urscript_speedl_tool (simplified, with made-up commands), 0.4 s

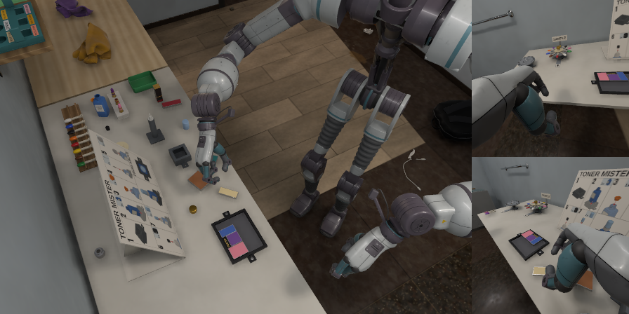R -38 1082 708, 45 84 -31, -53 -3 -85, 16, tips 24 32 133, 26 84 135, 9 54 92. L 311 1040 395, -28 94 18, 59 2 81, 26, tips 24 -26 133, 25 -90 135, 9 -54 93. Base. Camera 1166, 1 81 59, 100 -1 0

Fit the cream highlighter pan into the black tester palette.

right: speedl(in_tool([-0.040, 0.001, 0.050, 0.28, 0.12, -0.42]), a=5)
right: rq_move(218)
right: set_thumb([0.000, 0.000, 0.000])
right: set_index([0.000, 0.000, 0.000])
right: set_middle([0.000, 0.000, 0.000])
left: speedl(in_tool([0.000, 0.000, 0.000, 0.00, 0.00, 0.00]), a=5)
left: rq_move(198)
left: set_thumb([0.000, 0.000, 0.000])
left: set_index([0.000, 0.000, 0.000])
left: set_middle([0.000, 0.000, 0.000])
set_base([0.000, 0.000, 0.000])
